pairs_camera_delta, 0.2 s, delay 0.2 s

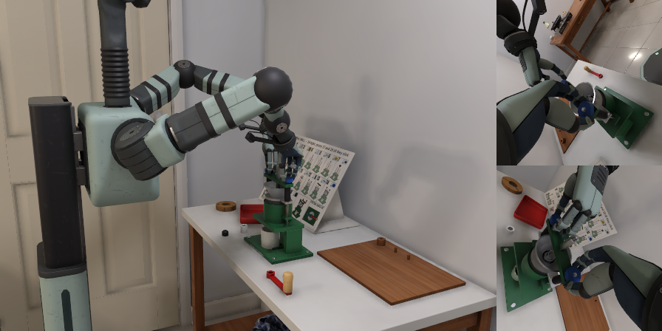R 113 35 1392, -1 97 23, 53 -19 82, 26, tips 13 20 104, 20 59 105, 6 60 105, -8 34 47. L 67 11 1495, 0 97 25, -22 -24 95, 26, tips 12 -19 104, 20 -58 105, 5 -58 105, -8 -35 47. Base. Camera 609, 0 -97 -24

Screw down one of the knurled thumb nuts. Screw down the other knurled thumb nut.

R: position x=+0 y=+0 z=+0 rotation rx=+0.6 ry=-50.8 rz=-12.1 grip=+14 thumb thumb_x=+0 thumb_y=-7 thumb_z=+0 index index_x=+0 index_y=+7 index_z=+0 middle middle_x=+0 middle_y=+6 middle_z=+0 ring ring_x=-1 ring_y=+0 ring_z=+5 | L: position x=-1 y=-1 z=+0 rotation rx=-0.3 ry=-45.9 rz=-11.4 grip=+15 thumb thumb_x=+1 thumb_y=+8 thumb_z=+0 index index_x=+0 index_y=-7 index_z=+0 middle middle_x=+0 middle_y=-7 middle_z=+0 ring ring_x=+0 ring_y=+1 ring_z=+5 | base forward=+0 left=+0 turn_left=+0.0
